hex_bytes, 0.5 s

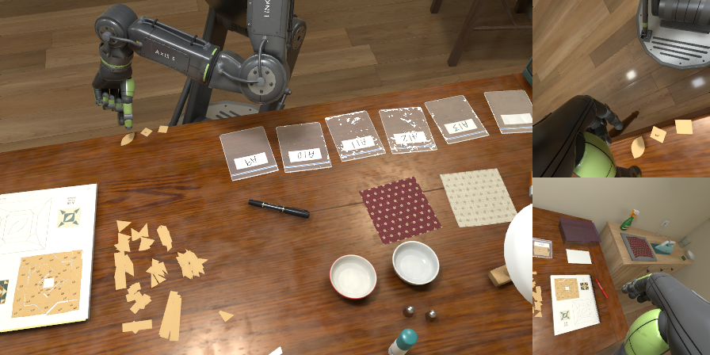R -337 331 583, 0 100 0, -55 0 -83, 96, tips 15 -12 123, 21 106 124, 4 106 125, -13 107 122, -28 104 102. L -310 812 688, 3 76 -65, 46 -59 -67, 35, tips 15 -13 125, 15 -82 126, 6 -44 74, -10 -40 66, -21 -39 60. Camera 846, 0 83 55, 100 0 0

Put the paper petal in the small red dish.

7FB80080080080080000080080080080080080080080080080080080080080080079F7897FA674647B17CD17F77907FD7FE8777FC8008008077FA8007F88007FE80C
